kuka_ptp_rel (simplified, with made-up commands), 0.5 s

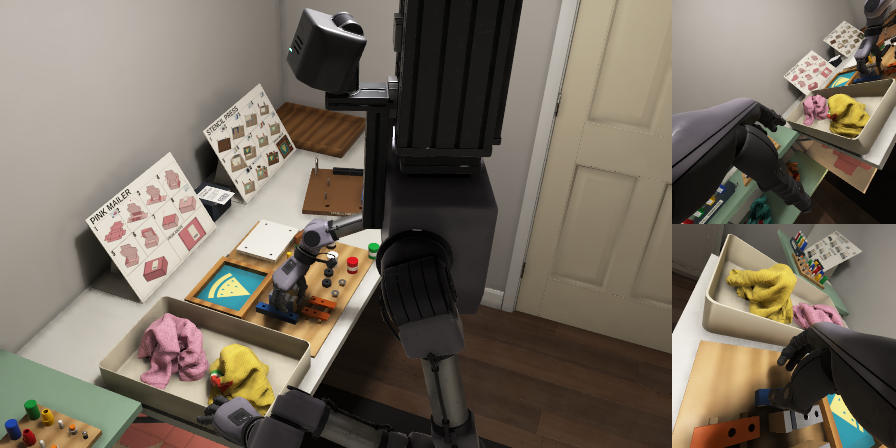R joints -25 38 95 66 -41 -51, 299 -420 89, 0 -1 -100, 80 60 -1, 36, tips 15 21 124, 23 72 125, 5 73 126, -11 40 66, -27 38 59. L joints -21 14 134 50 -66 -40, 360 170 287, 22 -27 -94, -60 72 -35, 96, tips 15 12 123, 26 -105 124, 5 -106 125, -16 -106 122, -40 -102 103. Torso joints 762. Base. Camera 165 1070 1450, 1 -81 -59, -100 -1 1

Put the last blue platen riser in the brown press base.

R: PTP_REL {A1 9.71, A2 0.10, A3 -10.92, A4 9.57, A5 -19.28, A6 -30.02}
R: GRIP(36.1)
